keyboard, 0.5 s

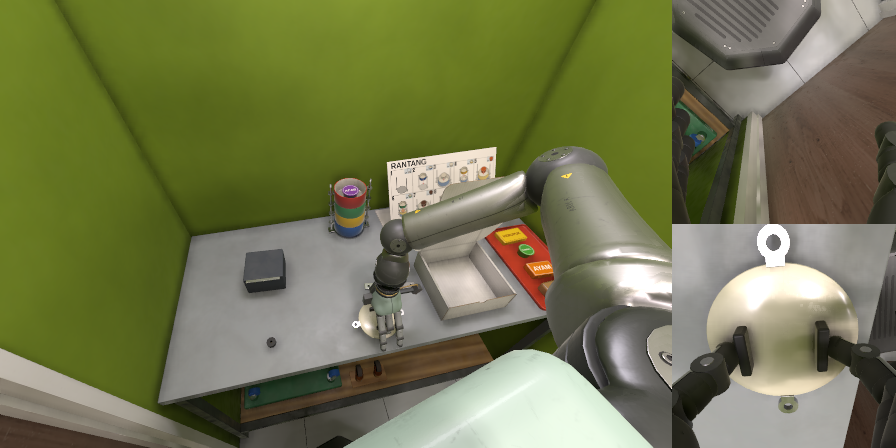R 123 733 351, 0 100 0, 27 0 -96, 59, tips 0 -40 145, 23 84 143, 0 36 146, -23 82 143. L -225 787 -61, 9 98 -20, -52 -12 -85, 126, tips 0 76 145, 23 -74 147, 0 -74 147, -23 -74 147. Base. Head -24 46. Camera 1602, 0 72 70, 100 0 0

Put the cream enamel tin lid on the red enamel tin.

R> a4 r109 w27 e2 x15 index 0 -3 1 ring 0 -3 1
